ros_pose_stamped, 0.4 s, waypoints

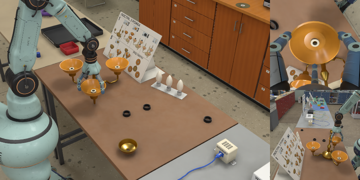R 297 -128 129, 0 0 -100, 14 99 0, 123, tips 0 -72 148, 60 33 147, -60 33 147. Base. Camera -790 -1125 1150, 67 46 -58, 56 -83 0
pose: {position: {x: 0.2966, y: -0.1278, z: 0.1288}, orientation: {x: 0.072, y: 0.997, z: 0.000, w: 0.001}}
gripper: {position: 0.1230}
thumb: {thumb_x: 0.0000, thumb_y: -0.0715, thumb_z: 0.1475}
index: {index_x: 0.0603, index_y: 0.0332, index_z: 0.1472}
middle: {middle_x: -0.0596, middle_y: 0.0330, middle_z: 0.1471}
base: {forward: 0.0000, left: 0.0000, turn_left: 0.000}

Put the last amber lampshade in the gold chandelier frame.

pose: {position: {x: 0.2966, y: -0.1278, z: 0.1258}, orientation: {x: 0.072, y: 0.997, z: 0.002, w: -0.001}}
gripper: {position: 0.1224}
thumb: {thumb_x: 0.0000, thumb_y: -0.0732, thumb_z: 0.1475}
index: {index_x: 0.0616, index_y: 0.0335, index_z: 0.1472}
middle: {middle_x: -0.0606, middle_y: 0.0336, middle_z: 0.1472}
base: {forward: -0.0003, left: -0.0001, turn_left: 0.000}
